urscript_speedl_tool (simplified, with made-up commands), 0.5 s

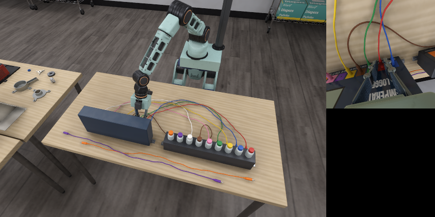R -150 876 649, -8 96 -27, 96 1 -27, 22. Base. Camera 936, -2 75 66, 100 3 0

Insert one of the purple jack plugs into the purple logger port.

speedl(in_tool([0.005, -0.001, -0.050, 0.03, -0.01, 0.24]), a=5)
rq_move(215)
set_base([0.000, 0.000, 0.000])
